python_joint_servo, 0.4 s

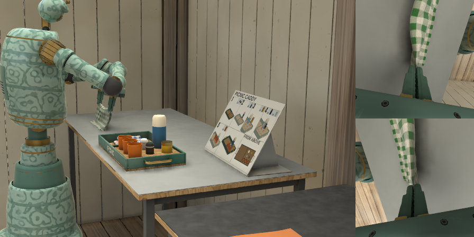R joints 62 31 -69 113 118 -121 27, 368 -89 113, -19 12 -97, 98 2 -19, 2. L joints 50 37 -53 115 124 -135 25, 371 150 112, -20 -13 -97, -98 4 20, 2. Torso joints 340. Base. Camera -322 -2605 556, 39 90 -19, 92 -39 0
right.servo_j([1.090, 0.543, -1.206, 1.966, 2.054, -2.116, 0.467])
right.gripper.move(0.002)
left.servo_j([0.873, 0.640, -0.920, 2.012, 2.157, -2.363, 0.430])
left.gripper.move(0.002)
torso.move(0.340)
base.move(0.000, 0.000, 0.000)

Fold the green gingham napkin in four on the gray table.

right.servo_j([1.080, 0.497, -1.187, 1.793, 2.072, -2.120, 0.346])
right.gripper.move(0.000)
left.servo_j([0.877, 0.569, -0.902, 1.836, 2.169, -2.408, 0.349])
left.gripper.move(0.000)
